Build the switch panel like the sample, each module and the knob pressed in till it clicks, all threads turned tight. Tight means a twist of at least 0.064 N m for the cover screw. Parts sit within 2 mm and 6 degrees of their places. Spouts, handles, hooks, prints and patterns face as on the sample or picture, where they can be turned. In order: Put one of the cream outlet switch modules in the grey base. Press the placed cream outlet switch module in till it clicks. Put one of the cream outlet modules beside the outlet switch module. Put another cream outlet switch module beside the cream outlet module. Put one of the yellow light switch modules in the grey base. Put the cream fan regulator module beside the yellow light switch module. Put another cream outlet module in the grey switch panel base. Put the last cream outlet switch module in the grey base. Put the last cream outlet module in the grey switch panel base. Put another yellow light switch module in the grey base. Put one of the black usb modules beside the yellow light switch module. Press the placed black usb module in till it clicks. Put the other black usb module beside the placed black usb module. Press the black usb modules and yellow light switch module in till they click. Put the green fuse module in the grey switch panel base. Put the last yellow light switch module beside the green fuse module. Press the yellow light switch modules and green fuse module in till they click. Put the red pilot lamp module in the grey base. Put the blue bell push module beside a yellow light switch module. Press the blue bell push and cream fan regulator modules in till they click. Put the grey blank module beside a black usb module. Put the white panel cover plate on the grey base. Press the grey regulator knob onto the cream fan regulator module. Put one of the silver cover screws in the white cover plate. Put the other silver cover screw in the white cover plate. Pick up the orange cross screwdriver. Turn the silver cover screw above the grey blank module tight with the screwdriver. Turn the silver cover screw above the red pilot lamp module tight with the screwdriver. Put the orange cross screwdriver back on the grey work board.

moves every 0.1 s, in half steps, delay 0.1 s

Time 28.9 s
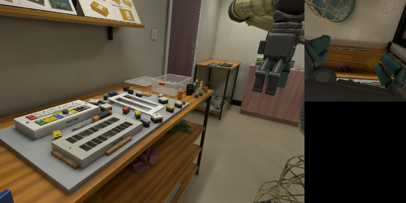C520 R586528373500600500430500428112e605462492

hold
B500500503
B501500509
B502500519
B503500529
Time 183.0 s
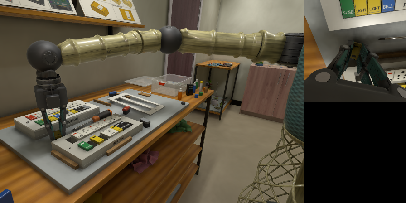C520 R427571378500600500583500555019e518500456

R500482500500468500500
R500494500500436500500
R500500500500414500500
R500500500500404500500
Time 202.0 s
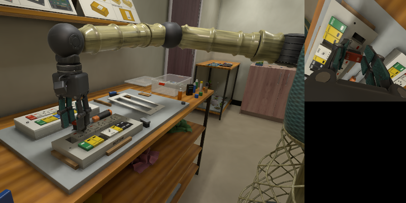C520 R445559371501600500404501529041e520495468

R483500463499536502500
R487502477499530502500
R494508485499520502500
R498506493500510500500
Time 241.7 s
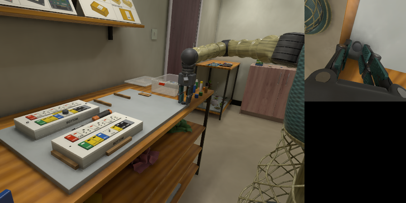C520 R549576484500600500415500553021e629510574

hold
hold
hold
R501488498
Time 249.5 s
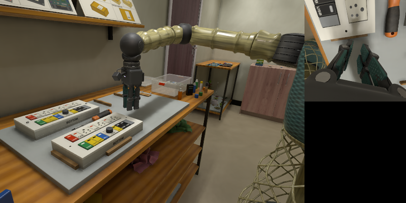C520 R483562424500600500449500586022e546492526

R529500601500528500500
R529498601501528498500
R529498601503528499500
R527500600503528499500
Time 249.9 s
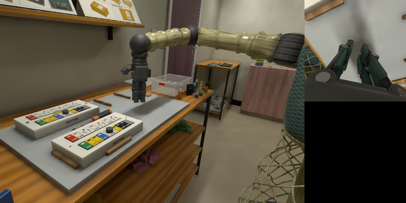C520 R489562447500600499469501595022e562493543

R527500600500528500500
R527498600500526500500
R529498601503528499500
R528498598503528499500
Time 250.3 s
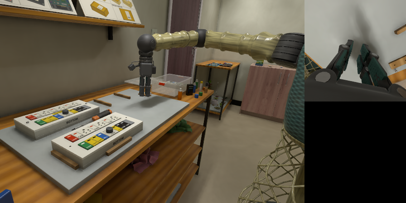C520 R495562469499600499489501599022e579497556

R528500598500528500500
R529502601500528500500
R529512601503528499500
R527524594503528499500
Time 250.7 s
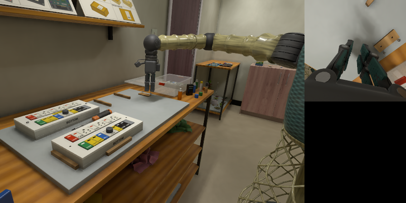C520 R501562491500600499511501599022e597501565

R522530577500528500500
R517528561500526500500
R511520542503522499500
R507512523502516501500
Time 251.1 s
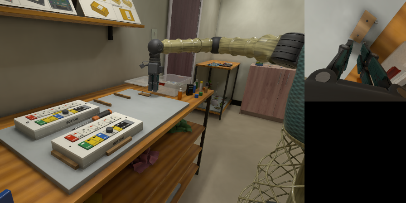C520 R505568509500600499531501595022e610506570

R504504508502508501500
hold
hold
R501498496
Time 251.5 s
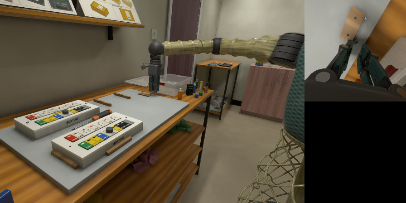C520 R506570513500600500538500592022e612507571

hold
hold
R501498496
hold
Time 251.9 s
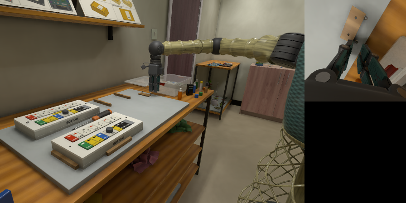C520 R506570513500600500538500592022e612507571

R501498498
hold
hold
hold
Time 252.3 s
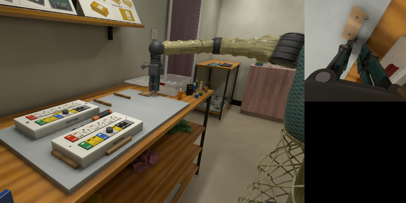C520 R506570512500600500538500592022e612507571

R500506500
R499510497
R499514497
R501516498
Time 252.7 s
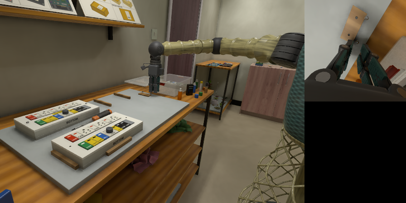C520 R506571512500600500538500592022e612507571

R501514498
R501508498
hold
hold
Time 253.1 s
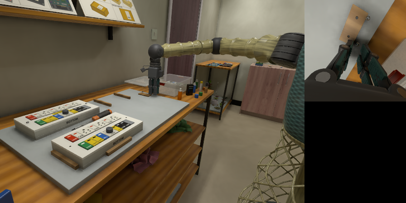C520 R506574512500600500538500592022e612507570

R501498498500500500478
hold
R501500498
hold
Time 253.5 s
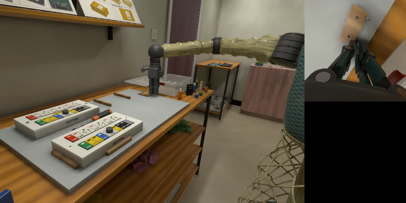C520 R506574512500600500538500592008e611507570

hold
hold
R500496500
R500490500
R501480498
